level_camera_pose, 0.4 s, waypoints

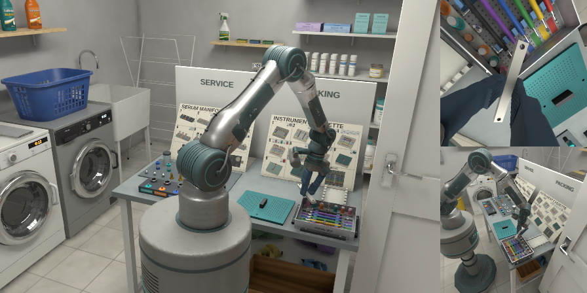R 350 715 1320, -18 98 -3, -96 -18 -21, 15. Base. Camera 786, 1 37 93, 100 -2 0
R587679580482598497404482479015 B500500500

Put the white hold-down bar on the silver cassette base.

R599676556482598505405481526012
